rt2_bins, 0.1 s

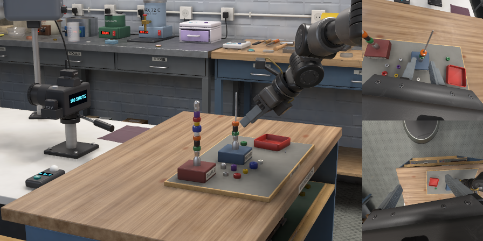R 449 -82 387, 0 0 -100, 0 100 0, 110. L 697 127 126, 67 -23 -71, -32 -95 0, 33. Camera 486 1609 517, 25 -94 -25, -97 -25 -1

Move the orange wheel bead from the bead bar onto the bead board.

0 128 128 128 128 128 128 0 134 126 126 128 128 128 177
